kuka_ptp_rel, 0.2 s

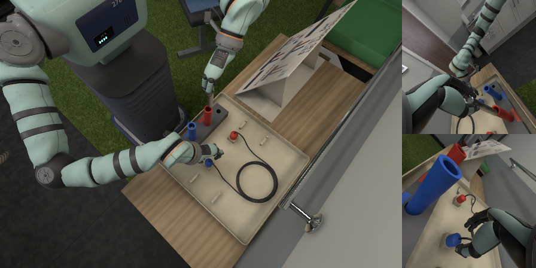R joints 64 43 -51 95 81 -68 11, 569 -72 804, 12 -7 -99, 46 89 0, 37, tips 12 15 105, 20 64 105, 6 64 106. L joints 73 48 -34 114 114 -94 27, 470 49 986, 1 -5 -100, -26 96 -6, 9, tips 14 -28 104, 20 -50 105, 6 -51 105. Torso joints 175. Base. Camera 669 -209 1469, -25 26 -93, 74 67 -1

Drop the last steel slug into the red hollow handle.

R: PTP_REL {A1 -0.08, A2 0.00, A3 -0.01, A4 -0.17, A5 0.00, A6 0.16, A7 -0.25}
R: GRIP(36.7)
L: PTP_REL {A1 0.68, A2 -1.09, A3 -0.83, A4 -0.42, A5 -0.95, A6 0.22, A7 0.62}
L: GRIP(0.0)
